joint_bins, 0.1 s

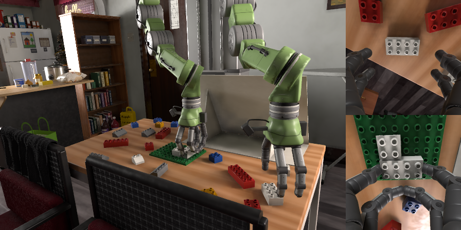R joints -58 -13 47 42 153 90 32, 280 121 29, 0 0 -100, -100 2 0, 56, tips 19 -38 146, 18 34 146, -18 5 139, -18 -5 139. L joints 38 -15 40 58 31 -101 27, 367 420 54, 0 0 -100, -84 -55 0, 99, tips 18 58 147, 18 -58 147, -18 -58 147, -18 58 147. Torso joints 827. Base. Camera 925 552 358, -76 -60 -25, -61 79 -6

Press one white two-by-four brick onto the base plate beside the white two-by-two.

128 130 126 127 129 126 129 83 128 128 128 128 128 128 128 128 128 128 128 128 128 128 128 128 128 128 128 202 128 128 128 128 128 128 128 128 128 128 128 128 128 128 128 128
